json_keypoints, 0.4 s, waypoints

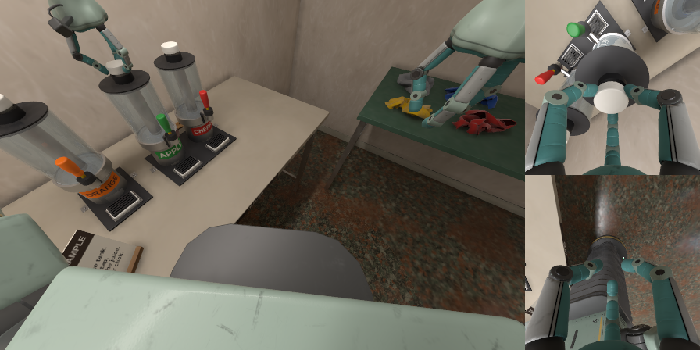R 384 -252 1213, 0 0 -100, -82 -58 0, 32, tips 0 -24 147, 21 12 146, -21 12 146. L 568 450 1182, 10 2 -99, -72 69 -5, 42, tips 0 26 144, 25 -17 144, -26 -14 146. Base. Camera 97 7 1389, 58 6 -81, 10 -100 0
{"right": {"points": [384.2, -252.3, 1332.5, 405.4, -237.0, 1212.6, 363.0, -267.1, 1212.5], "thumb": [0.0, -24.5, 146.7], "index": [20.5, 11.9, 146.4], "middle": [-20.6, 11.9, 146.3]}, "left": {"points": [556.2, 447.2, 1300.9, 546.0, 471.5, 1179.9, 590.2, 428.8, 1183.2], "thumb": [0.0, 26.3, 143.8], "index": [25.1, -16.7, 143.8], "middle": [-26.1, -14.5, 145.6]}, "base": [0.0, 0.0, 0.000]}

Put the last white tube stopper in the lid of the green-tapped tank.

{"right": {"points": [382.7, -252.0, 1333.2, 404.0, -236.9, 1213.3, 361.7, -266.9, 1213.2], "index": [20.8, 12.0, 146.5], "middle": [-20.0, 12.8, 145.8]}, "left": {"points": [556.3, 448.0, 1297.0, 551.7, 467.1, 1176.3, 585.2, 434.8, 1178.9], "thumb": [0.0, -1.8, 128.9], "index": [-8.5, 4.7, 120.9], "middle": [10.8, 6.7, 119.1]}, "base": [0.1, 0.0, 0.001]}
